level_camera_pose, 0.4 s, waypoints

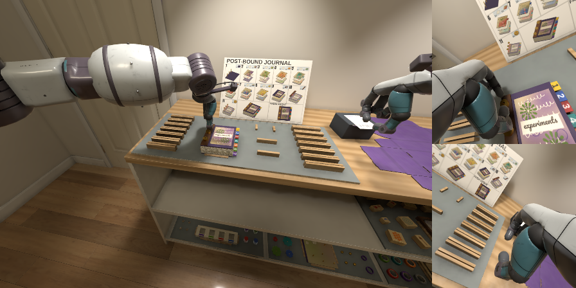R 449 241 400, 0 100 0, 19 0 98, 16, tips 24 33 133, 26 84 136, 9 54 93. L -26 348 589, 1 100 -5, 4 -5 -100, 11, tips 24 -36 133, 26 -80 135, 9 -54 92. Base. Camera 413, 0 61 79, 100 0 0
R612560350500600500519500598016t500500500i500500500m500500500 L494587397501600495504495400011t500500500i500500500m500500500 B500500500

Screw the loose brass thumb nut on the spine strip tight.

L494588397504600498583495445010i499499501m500500501
